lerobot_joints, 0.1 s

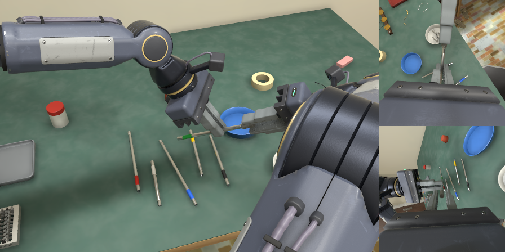R joints 2 60 -22 53 56 86 139, 630 -141 170, 0 85 -53, 21 -52 -83, 19. L joints 2 67 42 64 -41 49 -50, 628 -75 137, 17 -51 -84, -98 -9 -15, 7. Torso joints 523. Camera 131 -233 655, 65 29 -70, 38 -92 -2
{"right_j1.pos": 2.0, "right_j2.pos": 60.3, "right_j3.pos": -22.3, "right_j4.pos": 53.2, "right_j5.pos": 55.6, "right_j6.pos": 86.0, "right_j7.pos": 139.1, "right_grip.pos": 17, "left_j1.pos": 2.0, "left_j2.pos": 67.2, "left_j3.pos": 42.4, "left_j4.pos": 63.7, "left_j5.pos": -41.1, "left_j6.pos": 49.0, "left_j7.pos": -50.1, "left_grip.pos": 6, "t1.pos": 522.7}

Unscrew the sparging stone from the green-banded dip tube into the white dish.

{"right_j1.pos": 0.7, "right_j2.pos": 60.7, "right_j3.pos": -25.3, "right_j4.pos": 53.2, "right_j5.pos": 57.9, "right_j6.pos": 86.8, "right_j7.pos": 168.3, "right_grip.pos": 0, "left_j1.pos": 2.0, "left_j2.pos": 67.2, "left_j3.pos": 42.4, "left_j4.pos": 63.7, "left_j5.pos": -41.1, "left_j6.pos": 49.0, "left_j7.pos": -50.1, "left_grip.pos": 0, "t1.pos": 522.7}
